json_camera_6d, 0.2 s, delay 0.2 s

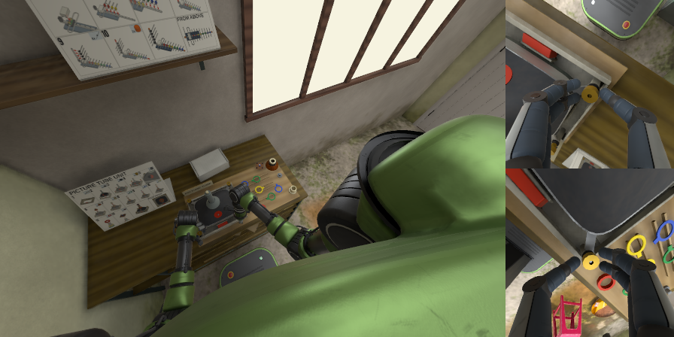R -59 248 950, 2 31 95, 6 -95 31, 27, tips 0 -23 145, 12 21 147, -12 21 147. L -281 343 892, 14 35 93, -61 77 -20, 27, tips 0 23 146, 12 -22 147, -12 -21 147. Base. Camera 1820, 0 -52 -85
{"right": {"position": [-0.059, 0.248, 0.950], "rotation": [-0.998, -0.053, 0.035, 0.062, -0.949, 0.309], "gripper": 0.027, "thumb": [0.000, -0.023, 0.145], "index": [0.012, 0.021, 0.147], "middle": [-0.012, 0.021, 0.147]}, "left": {"position": [-0.281, 0.343, 0.892], "rotation": [0.779, 0.537, -0.324, -0.610, 0.768, -0.196], "gripper": 0.027, "thumb": [0.000, 0.023, 0.146], "index": [0.012, -0.022, 0.147], "middle": [-0.012, -0.021, 0.147]}, "base": [0.000, 0.000, 0.000]}

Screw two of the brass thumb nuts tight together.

{"right": {"position": [-0.057, 0.248, 0.951], "rotation": [-0.622, 0.671, -0.404, -0.764, -0.634, 0.123], "gripper": 0.027, "thumb": [0.000, -0.023, 0.146], "index": [0.012, 0.021, 0.147], "middle": [-0.012, 0.021, 0.147]}, "left": {"position": [-0.281, 0.344, 0.891], "rotation": [0.960, -0.236, 0.148, 0.271, 0.915, -0.298], "gripper": 0.027, "thumb": [0.000, 0.023, 0.146], "index": [0.012, -0.021, 0.147], "middle": [-0.012, -0.021, 0.147]}, "base": [0.000, 0.000, 0.000]}
